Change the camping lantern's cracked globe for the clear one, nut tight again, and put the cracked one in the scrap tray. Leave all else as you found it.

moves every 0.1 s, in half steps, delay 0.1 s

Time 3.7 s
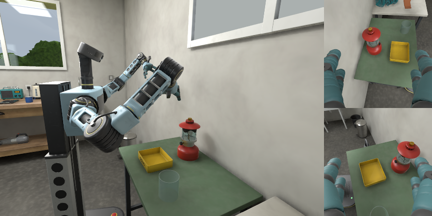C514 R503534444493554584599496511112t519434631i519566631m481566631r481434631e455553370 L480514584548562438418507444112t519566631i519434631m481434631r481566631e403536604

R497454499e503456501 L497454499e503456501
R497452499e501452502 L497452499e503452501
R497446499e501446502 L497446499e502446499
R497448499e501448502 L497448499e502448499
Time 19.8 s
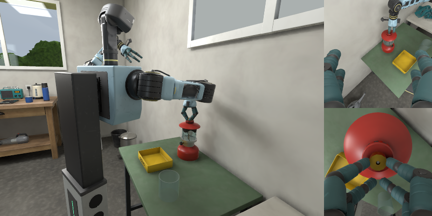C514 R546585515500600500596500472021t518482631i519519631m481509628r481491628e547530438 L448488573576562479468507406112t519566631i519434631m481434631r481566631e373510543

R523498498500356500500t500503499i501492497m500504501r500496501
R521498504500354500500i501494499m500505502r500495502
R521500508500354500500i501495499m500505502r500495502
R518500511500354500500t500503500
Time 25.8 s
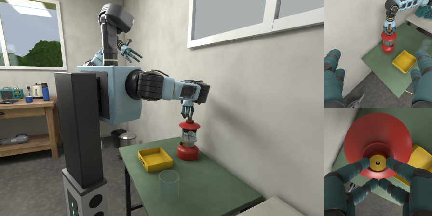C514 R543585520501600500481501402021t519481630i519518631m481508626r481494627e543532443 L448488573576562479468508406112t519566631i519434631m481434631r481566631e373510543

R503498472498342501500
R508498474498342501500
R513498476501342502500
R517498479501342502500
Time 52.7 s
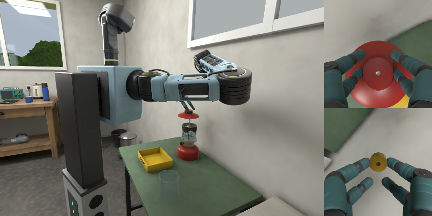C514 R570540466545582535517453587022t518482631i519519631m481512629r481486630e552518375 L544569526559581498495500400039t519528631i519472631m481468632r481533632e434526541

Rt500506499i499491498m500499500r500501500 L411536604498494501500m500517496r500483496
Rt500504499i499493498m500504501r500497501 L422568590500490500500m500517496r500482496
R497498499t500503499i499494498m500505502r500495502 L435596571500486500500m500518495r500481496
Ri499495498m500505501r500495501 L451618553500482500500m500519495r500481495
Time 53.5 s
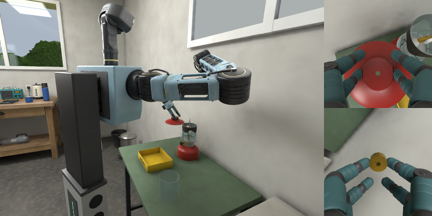C514 R570540467545582535517453587022t518481631i519520631m481514630r481484630e552518375 L525596550559581506510500401039t519528631i519472631m481468632r481532632e417539546

Rt500510497i499485495r500509497 L470638527500480500500m500523494r500477494
Ri499486496r500506498 L470638527500480500500
Rt500507498i499489497m500501500r500500501 L472638526500480500500m500524493r500476493e518556472
Rt500505499i499491498m500504502r500496502 L477636521500482500500m500525493r500475493
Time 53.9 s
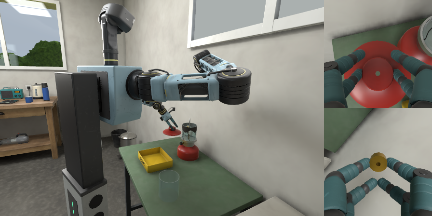C514 R570540467545582535517453587021t518482631i519519631m481506627r481492627e552518375 L521619555558581512521500402039t519528631i519472631m481468631r481532631e418549542

Rt500504499i499493498m500505502r500494502 L483624516502486499500
Rt500503499i499494498m500505502r500494501 L488600508m500526492r500474492
Ri499495498m500505501r500495501 L493574503m500527492
Rt500503499i499496499m500504501r500496501 L496550500m500528492r500473492
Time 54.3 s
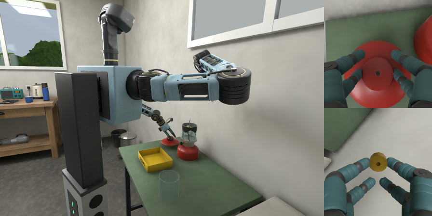C514 R570540467545582535517453587022t518481631i519520631m481511629r481486629e552518375 L519639558557581516528500404039t519528631i519472631m481468631r481532631e422557536

Rr500498500 L497532499m500528491r500472491
Rt500506498i499491497m500497499r500503499 L497516497500500500500m500529491
Rt500508498i499487496m500493498r500507498 L499506498t500511500i500489500m500520494r500481494
Rt500509497i499486495m500492497r500508497 Lt500523500i500477500m500506499r500494499
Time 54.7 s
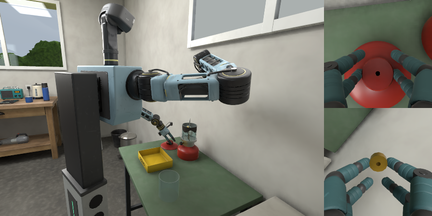C514 R570540467545582535517453587022t518482631i519520631m481513630r481485629e552518375 L519645558557581517529500404040t519528631i519472631m481468631r481532631e424559534

Rt500508498i499487496m500495498r500505498 Lt500532500i500467500m500490504r500510504
Rt500506498i499490497m500501500r500500501 L497500499t500525500i500470499m500484505r500517505
Rt500504499i499493498m500504502r500496502 Lt500517499m500476503r500524503
Ri499494498m500506502r500495502 Lm500476498r500525498
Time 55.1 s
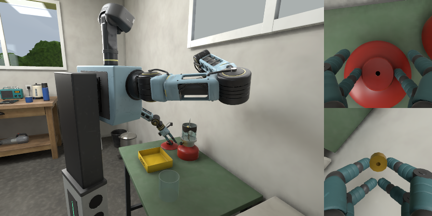C514 R570540467545582535517453587022t518482631i519519631m481509628r481489629e552518375 L519645558557581517528500404109t519562631i519437632m481453636r481547636e424559534

Rt500503500i499495499m500505502r500495502 Lm500481496r500518496
Ri499496499m500504501r500496501 Li500499500r500511496
Rt500503499m500503501r500496501 Lm500494497
Ri499497499m500503501
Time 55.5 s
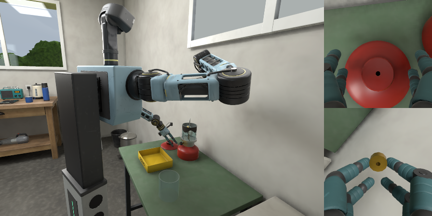C514 R570540467545582535517453587022t518481632i519520631m481514630r481484630e552518375 L519645558557581517528500404112t519566631i519434631m481435632r481565632e424559534

Rt500502499 L495494498m500499499
Rr500498500 L489486496
Rt500503499i499494498m500499499r500501499 L481468493
Rt500506498i499491497m500495498r500504498 L470444487500502500500
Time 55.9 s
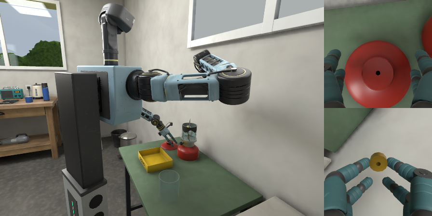C514 R570540467545582535517453587023t518481631i519520631m481515631r481482630e552518375 L518644558557581517528500404112t519566631i519434631m481434631r481566631e422558536

Rt500507498i499489497m500493498r500507498 L468420477500504500500
Rt500509497i499487496m500492497r500509498 L479400459500510500500
Ri499487496r500507498 L498390442500514500500
Rt500507498i499490497m500499500r500502500 L514388428498518501500
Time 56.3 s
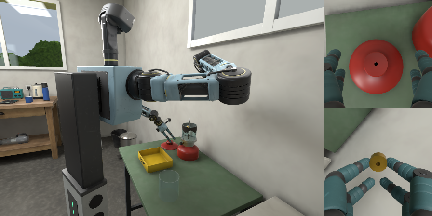C514 R569539467545582535517453587021t518482631i519519631m481508628r481490628e552518375 L514631554557581516526500403112t519566631i519434631m481434631r481566631e413552542

Rt500505499i499492498m500503501r500497501 L525388423498520501500
Rt500504499i499494498m500505502r500494502 L528388421498522501500
Rt500503499i499495499m500505502r500494502 L532388420498522501500
Ri499496499m500505502r500495501 L529388419498522501500e529450511
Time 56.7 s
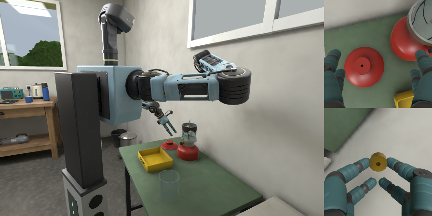C514 R570540467545582535517453587022t518482631i519520631m481511629r481487629e552518375 L519611540558581508514500401112t519566631i519434631m481434631r481566631e413546544

Rt500503499i499496499r500496501 L531390418499522503500e534454507
Ri499496499m500503501 L531390418501522502500e539452504
Rt500504499i499494498m500500499r500501500 L538400424500520500500
Rt500505499i499492498m500497499r500503499 L554424434500518500500
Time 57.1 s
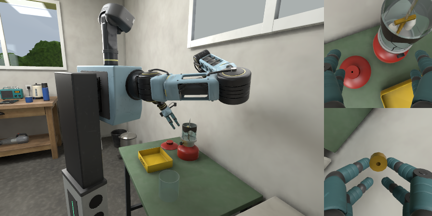C514 R570540467545582535517453587022t518481631i519520631m481514630r481484630e552518375 L524595528558581502503500400112t519566631i519434631m481434631r481566631e419538545

Rt500506498i499491497m500496498r500504498 L563454450498512501500
Ri499491497r500503499 L557484470498508501500
Rt500505499i499493498m500499500r500501500 L541498484
Rt500504499i499493498m500501501r500499501 L520504495
